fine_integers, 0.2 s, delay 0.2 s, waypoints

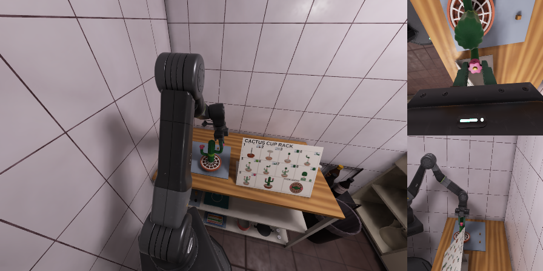R 376 -403 978, -12 -14 -98, 73 -68 1, 26. Camera -96 -41 1542, 68 -35 -65, -45 -89 0
37562,-40256,97770,27971,12143,-2565,2637

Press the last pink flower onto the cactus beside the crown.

37639,-40094,97971,28104,12219,-2544,0
